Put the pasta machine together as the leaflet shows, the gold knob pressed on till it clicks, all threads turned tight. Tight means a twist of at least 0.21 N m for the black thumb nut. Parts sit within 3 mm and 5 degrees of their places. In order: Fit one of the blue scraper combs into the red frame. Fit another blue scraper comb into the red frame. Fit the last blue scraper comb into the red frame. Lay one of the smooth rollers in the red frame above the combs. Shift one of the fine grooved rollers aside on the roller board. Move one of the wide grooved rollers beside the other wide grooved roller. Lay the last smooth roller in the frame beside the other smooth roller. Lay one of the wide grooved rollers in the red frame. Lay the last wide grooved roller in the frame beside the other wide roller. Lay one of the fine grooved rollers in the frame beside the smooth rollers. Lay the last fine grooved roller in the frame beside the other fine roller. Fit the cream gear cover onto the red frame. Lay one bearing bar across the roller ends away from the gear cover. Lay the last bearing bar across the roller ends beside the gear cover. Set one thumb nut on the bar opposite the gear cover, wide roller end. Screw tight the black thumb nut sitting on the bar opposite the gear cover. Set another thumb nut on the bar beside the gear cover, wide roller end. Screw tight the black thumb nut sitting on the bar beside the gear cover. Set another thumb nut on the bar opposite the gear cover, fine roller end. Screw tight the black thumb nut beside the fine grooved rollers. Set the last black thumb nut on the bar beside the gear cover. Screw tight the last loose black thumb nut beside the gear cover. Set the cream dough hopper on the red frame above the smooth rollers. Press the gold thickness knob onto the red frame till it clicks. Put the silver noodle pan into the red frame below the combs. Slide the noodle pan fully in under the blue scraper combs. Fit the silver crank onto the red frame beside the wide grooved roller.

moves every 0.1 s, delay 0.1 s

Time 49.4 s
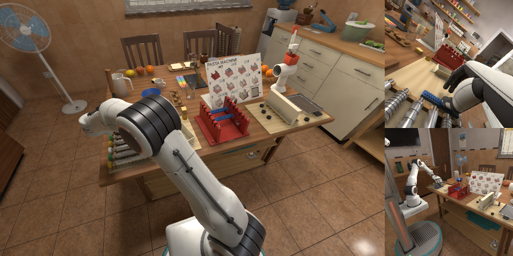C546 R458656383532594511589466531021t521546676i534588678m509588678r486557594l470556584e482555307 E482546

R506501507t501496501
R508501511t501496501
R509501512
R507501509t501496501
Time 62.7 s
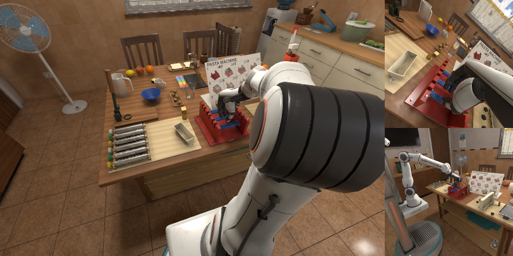C546 R545634401502600498464503593024t521544677i534590679m509587677r486556592l469555585e533531280 E482546

Rt501452500i494548499m500473442r500501501
Rt501456496i490539495m501488445
Rt501473495i492522494m501499470
Rt500488497i494508497m501500490
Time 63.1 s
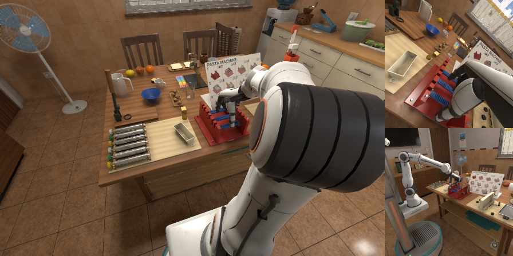C546 R545634401502600498464503593090t522491677i525643678m508561614r486557593l470555585e533531280 E482546

Rm501501494
hold
hold
R490492500499500500500t500505502i500494502
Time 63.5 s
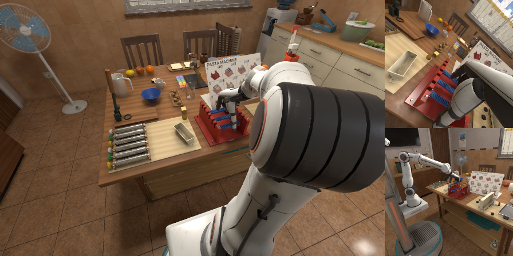C546 R545634401502600498464503593100t521484675i522648676m509562606r486557593l470555585e533531280 E482546

R479484501t500511502i500489502
R468475502498500499500t500512501i500488501
R461469502497500498500t500511501i500489500
R457467503497500499500t500507500i500490499
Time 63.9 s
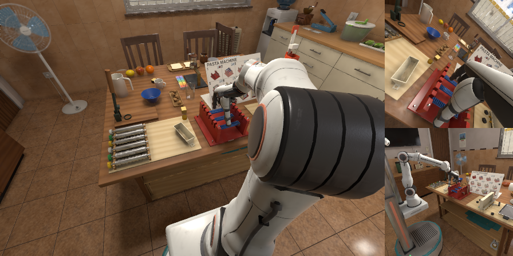C546 R532624402504600495465506593080t522497678i522634678m509562606r486557593l470555585e532531277 E482546

R456469503497500500500i500489500
R455472502497500500500t500502498i500488500
R452476502497501499500t500508499i500487500
R450483503496501499500t500511500i500488496
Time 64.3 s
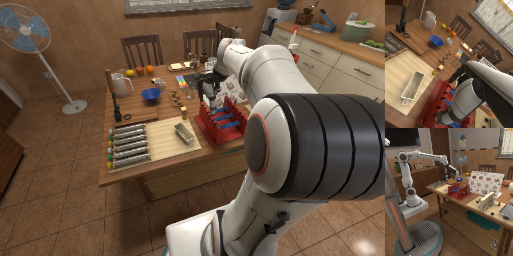C546 R515613403505599491465510593068t522502677i522620678m509562606r486557593l470555585e531531277 E482546

R448488504496500500500t500512500i500488488
R448494503496500500500t500512500i502488479
R446497503496500500500t500510497i502490483
R447499503497500500500t500509493i502490492
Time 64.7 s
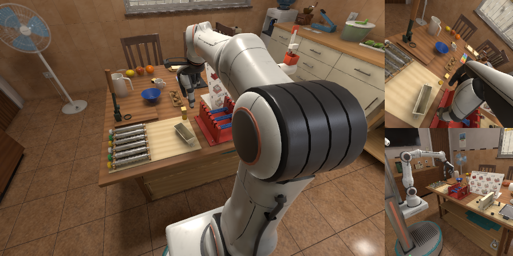C546 R492608404508598484467517593044t522517677i523602661m509562606r486557593l470555585e527532286 E482546

R448499503497500500500t500510485i501491499
R446499502496500500500t501510481i500495500
R447500503496501500500t501511486i500497500
R448503503497501500500t502510493
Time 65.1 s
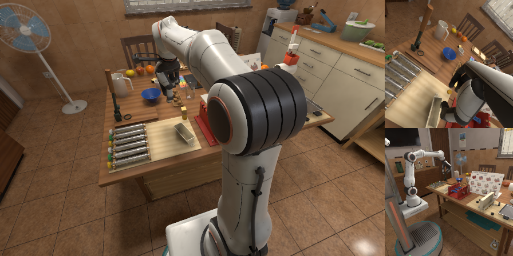C546 R468608405509597479468523592025t523531658i524593657m509562606r486557593l470555585e519536297 E482546

R449508503497500500500t501509498
R450515502497500500500t501506499
R454523502497500500500t500498499i501497499m500500499l500500499
R459531502497500501500t500499500i500499500l500500499
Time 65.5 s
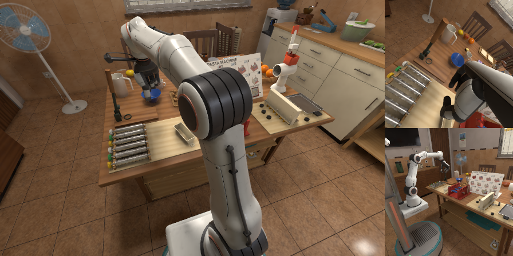C546 R445613407511596473469529591015t524541655i524592657m509562606r486557593l470555585e507543309 E482546

R464537502498501501500i500498499
R467540501498501501500t501506499i501496498m500500497r499501497l500500498
R468541501499500500500t501503500i500501500m499500500r499500501l500500501
R468542502499500500500t500501500
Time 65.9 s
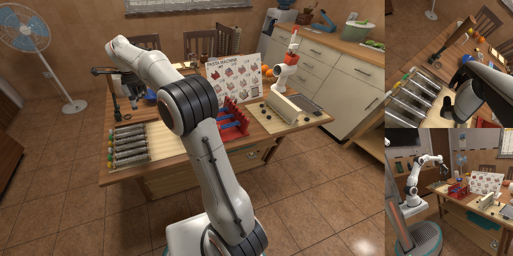C546 R429630407512594469470533589012t524542654i525588655m509562603r486557592l470556583e497551317 E482546

R469541502499500501500r500500502
R473539502499501501500m500500501
R477537501499501501500
R486532501
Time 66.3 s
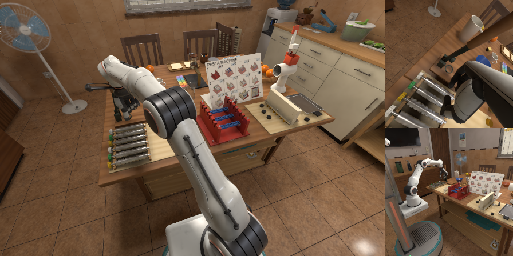C546 R415648408512593466471536589014t524542654i525591656m509562605r486557594l469555585e487563324 E482546

R497524501
R502511500
R502502500
hold
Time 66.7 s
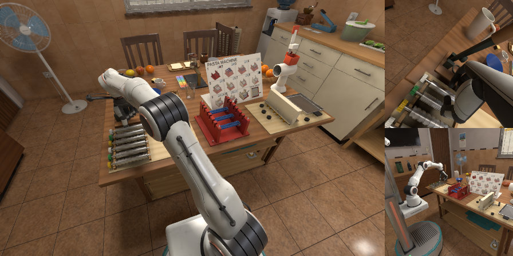C546 R413657408512593466471536588014t524542654i525592657m509562605r486557594l469555585e486564324 E482546

R502499500500500500500
hold
hold
hold
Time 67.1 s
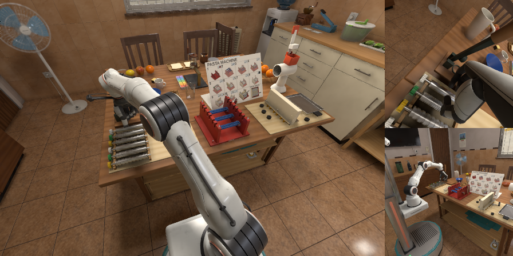C546 R413657408512593466471536589014t524542654i525592657m509562605r486557594l469555585e486565325 E482546

hold
hold
R502498500
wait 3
R498504499
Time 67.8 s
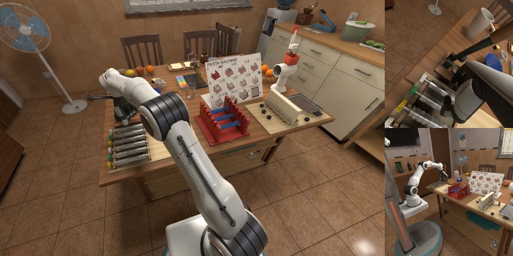C546 R413657408512593466471536589014t524542654i525592657m509562605r486557594l469555585e486564325 E482546

R496509499
R498512498
R501511496
R502510495
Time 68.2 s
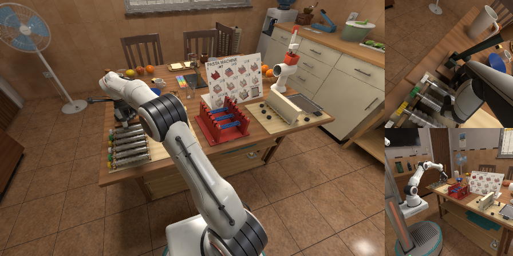C546 R412662407512593466471536588014t524542654i525592657m509562605r486557594l469555585e485566325 E482546

R502508496
R502507496
R502507496t500503500i500498500
Rt500506500i500496501
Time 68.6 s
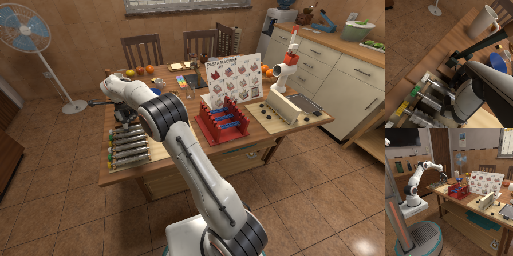C546 R412663407511594468470534589013t524542654i525591656m509562605r486557594l469555585e485565324 E482546

Rt500505500
Rt500503500i500496501
Rt500498500i500496500
Rt500501499i500498499r500500499l501500499
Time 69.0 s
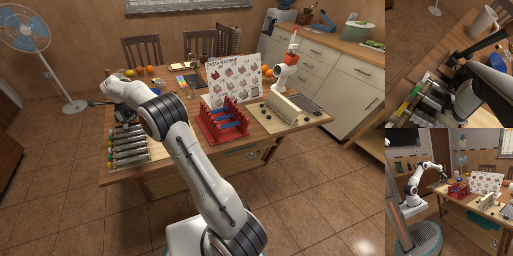C546 R412663407511594468470534589008t524544655i525586656m509562605r486557594l469555585e485565324 E482546

Rt501506497i501495497m500500496r500500496l501501497
Rt502511495i502491495l501501496
Rm500500495r500500496l501501496
Rm500500495r500500496l501501496
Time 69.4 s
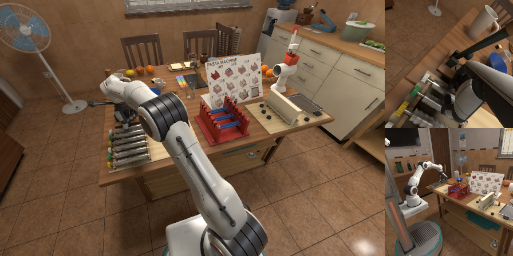C546 R412663407511594468470534589008t524545655i525586656m509562601r486557590l470556581e485565324 E482546

Rt501511495r500500496
Rm500500496r500501496l500501497
Rm500500496r500501496l500501497
R502503497
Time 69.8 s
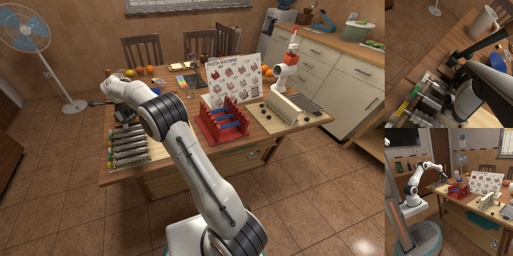C546 R412663407511594468470534589008t524545655i525586656m509562594r486558584l470558576e485565324 E482546

R502495497m500500496r500501496l500501497
R504485497
R510476498499500500500t501509496i502489495m500501497r499501497l500501497
R519472499500500501500t501506498i502489496m500502498r499502498
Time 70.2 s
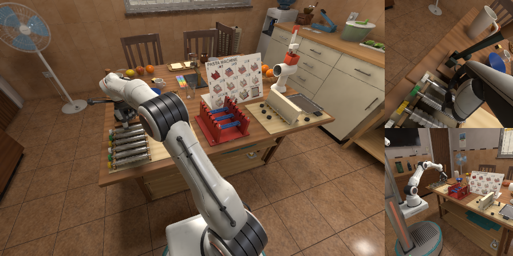C546 R415656407511594467470535589000t526555650i527577652m509563591r486559580l469559573e487562323 E482546

R532475502502500501500t500504500i500495500m500502498
R541477504503500501500t499494504i499505505m500499515r500498514l501496512
R529486503t499498504i499501505m500498516
R510495501t499501503i500499503
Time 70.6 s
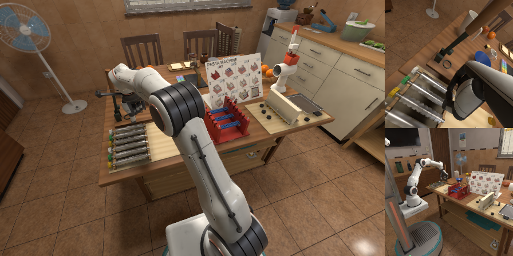C546 R427649408509595470470531590000t525552653i526579656m509561602r486557591l470555582e496553318 E482546

hold
R500499499t500505501i500496500
Rt500501500i500499500
R498499500i500499499
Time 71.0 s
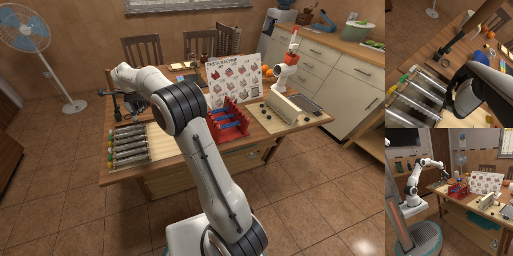C546 R427649408510595470470532590000t524557655i526576657m509562605r486557594l470555585e496553318 E482546

R489500500t500495499i499504499
R478502500501500501500t500489500i498512500
R470506500502500501500t500486501i498515500
R470510500t500490500
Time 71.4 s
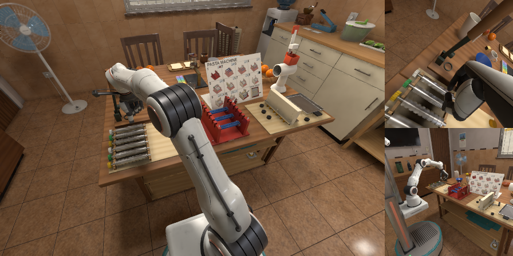C546 R416651409510595471470531590010t524544655i525589656m509562606r486557594l470555585e491557320 E482546

R482515499
R495516499
R501509499
hold
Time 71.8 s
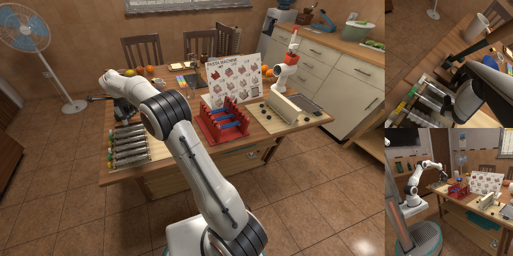C546 R413657408510595471470531590014t524542654i525591656m509562606r486557594l470555585e488561322 E482546

hold
hold
hold
R499504498
R497510497
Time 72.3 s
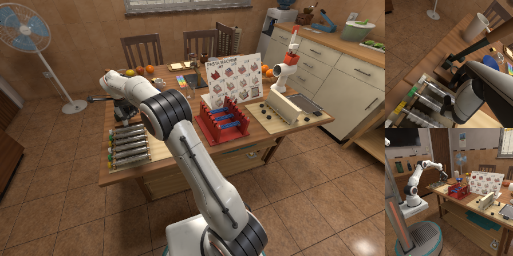C546 R413657408509595471470530590014t524542654i525591656m509562606r486557594l470555585e488561322 E482546

R498512496
R501511496
R502510496
R502509497
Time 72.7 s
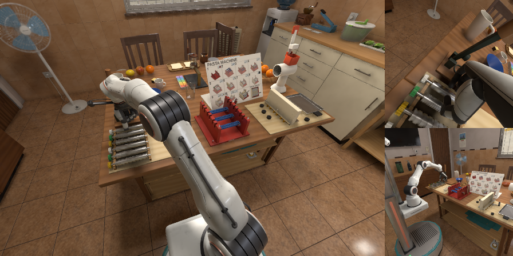C546 R412663407510595471470530590014t524542654i525591656m509562606r486557594l470555585e487562322 E482546

hold
R502503498
hold
R502503498i500501501
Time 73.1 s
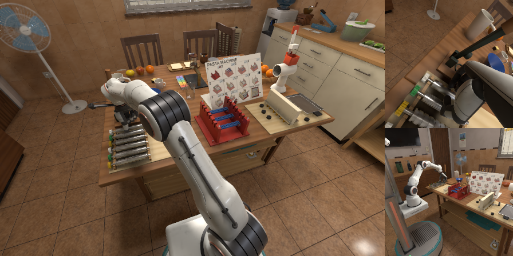C546 R412664407509596472470529591013t524542654i525591656m509562606r486557594l470555585e487561322 E482546

hold
hold
R502503498502500500500t500502501i500499501
R502503497505500501500t500503500i500498500m500500499r500500499l501500499
R502502497503500501500t501506498i501496498m500500496r500500496l501501497
